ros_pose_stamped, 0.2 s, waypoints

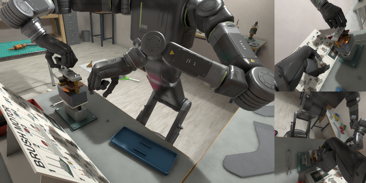R 446 -114 1022, 0 0 -100, -80 60 0, 7, tips 17 31 107, 18 63 108, 6 44 74, -10 40 66, -22 39 60. L 438 104 1017, 25 -18 -95, -78 55 -31, 15, tips 15 -26 124, 15 -68 125, 7 -44 74, -10 -40 66, -21 -39 60. Base. Camera 694 490 1303, -64 -56 -52, -69 72 6
right_pose: {position: {x: 0.4459, y: -0.1136, z: 1.0216}, orientation: {x: -0.446, y: 0.895, z: 0.000, w: 0.001}}
right_gripper: {position: 0.0072}
right_thumb: {thumb_x: 0.0171, thumb_y: 0.0314, thumb_z: 0.1067}
right_index: {index_x: 0.0177, index_y: 0.0632, index_z: 0.1077}
right_middle: {middle_x: 0.0063, middle_y: 0.0439, middle_z: 0.0738}
right_ring: {ring_x: -0.0095, ring_y: 0.0397, ring_z: 0.0661}
right_little: {little_x: -0.0215, little_y: 0.0390, little_z: 0.0597}
left_pose: {position: {x: 0.4385, y: 0.1038, z: 1.0166}, orientation: {x: -0.453, y: 0.878, z: -0.137, w: 0.073}}
left_gripper: {position: 0.0148}
left_thumb: {thumb_x: 0.0147, thumb_y: -0.0260, thumb_z: 0.1241}
left_index: {index_x: 0.0148, index_y: -0.0678, index_z: 0.1251}
left_middle: {middle_x: 0.0066, middle_y: -0.0437, middle_z: 0.0742}
left_ring: {ring_x: -0.0099, ring_y: -0.0398, ring_z: 0.0663}
left_little: {little_x: -0.0210, little_y: -0.0389, little_z: 0.0599}
base: {forward: 0.0000, left: 0.0000, turn_left: 0.000}

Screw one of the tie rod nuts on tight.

right_pose: {position: {x: 0.4458, y: -0.1133, z: 1.0225}, orientation: {x: -0.444, y: 0.896, z: -0.003, w: 0.001}}
right_gripper: {position: 0.0027}
right_thumb: {thumb_x: 0.0180, thumb_y: 0.0316, thumb_z: 0.1059}
right_index: {index_x: 0.0191, index_y: 0.0548, index_z: 0.1079}
right_middle: {middle_x: 0.0063, middle_y: 0.0434, middle_z: 0.0734}
right_ring: {ring_x: -0.0096, ring_y: 0.0397, ring_z: 0.0662}
right_little: {little_x: -0.0214, little_y: 0.0391, little_z: 0.0598}
left_pose: {position: {x: 0.4385, y: 0.1035, z: 1.0167}, orientation: {x: -0.453, y: 0.878, z: -0.134, w: 0.073}}
left_thumb: {thumb_x: 0.0149, thumb_y: -0.0263, thumb_z: 0.1241}
left_index: {index_x: 0.0152, index_y: -0.0667, index_z: 0.1251}
left_middle: {middle_x: 0.0065, middle_y: -0.0439, middle_z: 0.0744}
left_ring: {ring_x: -0.0100, ring_y: -0.0398, ring_z: 0.0663}
left_little: {little_x: -0.0214, little_y: -0.0394, little_z: 0.0591}
